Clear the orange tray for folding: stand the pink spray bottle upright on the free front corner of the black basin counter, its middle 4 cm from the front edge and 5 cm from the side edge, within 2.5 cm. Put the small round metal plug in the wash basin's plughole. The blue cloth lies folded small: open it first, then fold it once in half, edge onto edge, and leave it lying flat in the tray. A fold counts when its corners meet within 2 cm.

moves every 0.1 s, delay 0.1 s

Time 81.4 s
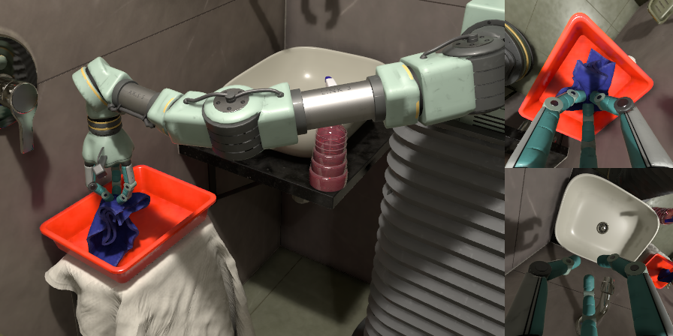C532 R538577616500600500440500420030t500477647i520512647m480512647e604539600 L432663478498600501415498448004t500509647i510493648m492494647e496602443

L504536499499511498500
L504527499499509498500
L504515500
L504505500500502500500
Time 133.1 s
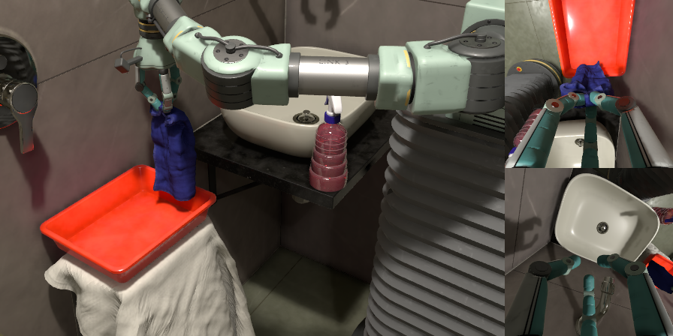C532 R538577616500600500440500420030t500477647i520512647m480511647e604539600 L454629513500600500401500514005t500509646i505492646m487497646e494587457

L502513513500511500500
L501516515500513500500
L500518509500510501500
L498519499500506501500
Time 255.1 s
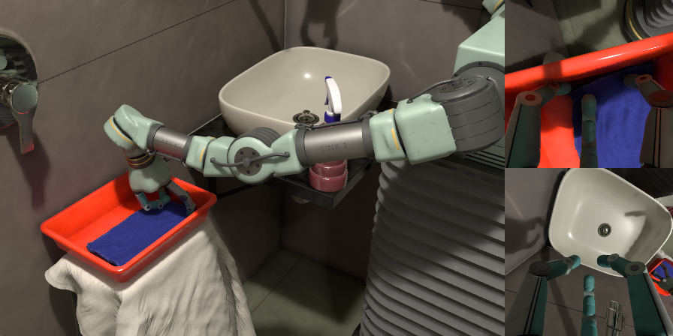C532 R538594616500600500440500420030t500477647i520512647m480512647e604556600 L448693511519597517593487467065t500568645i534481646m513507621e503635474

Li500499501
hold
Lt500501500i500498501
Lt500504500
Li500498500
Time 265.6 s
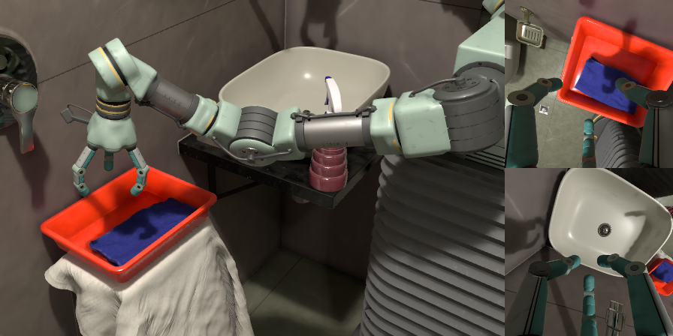C532 R538594616500600500440500420030t500477647i520512647m480512647e604556600 L434647474482598500476495597089t500553647i545474647m455474647e503626483

L512485496
hold
hold
L501498500
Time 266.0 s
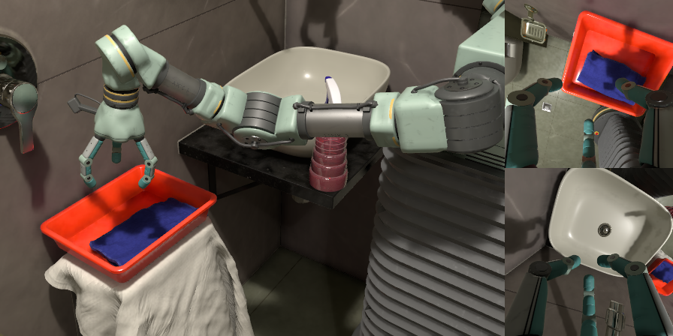C532 R538594616500600500440500420030t500477647i520512647m480512647e604556600 L436644473483598500477496597089t500553647i545474647m455474647e504624487

hold
hold
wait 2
L500498500
L499498500
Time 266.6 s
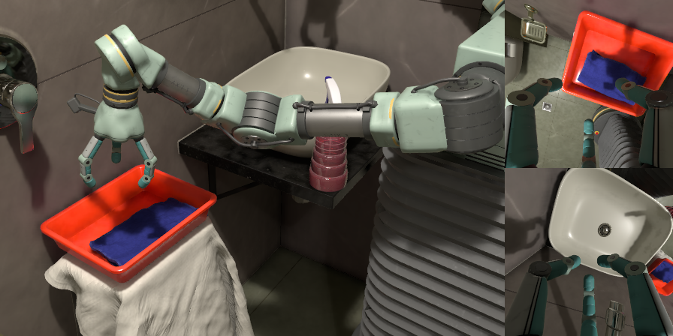C532 R538594616500600500440500420030t500477647i520512647m480512647e604556600 L436644473483598500477496597089t500553647i545474647m455474647e504624487

hold
hold
hold
hold
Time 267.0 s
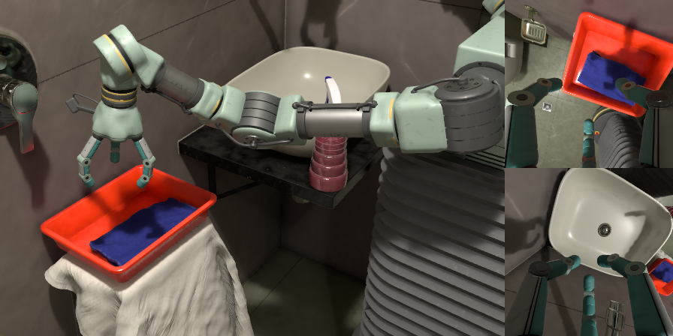C532 R538594616500600500440500420030t500477647i520512647m480512647e604556600 L436644473483599500477496597089t500553647i545474647m455474647e504623486

hold
hold
hold
hold
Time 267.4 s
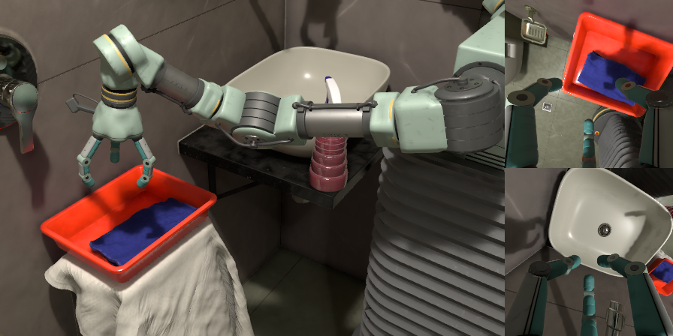C532 R538594616500600500440500420030t500477647i520512647m480512647e604556600 L436644473483598500477496597089t500553647i545474647m455474647e504623486

hold
hold
hold
hold
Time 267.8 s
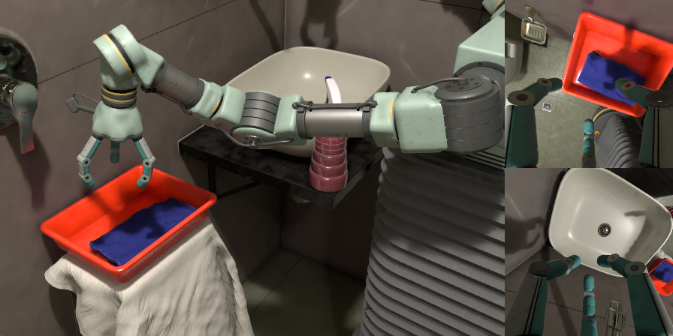C532 R538594616500600500440500420030t500477647i520512647m480512647e604556600 L436644473483598500477496597089t500553647i545474647m455474647e504623486

done
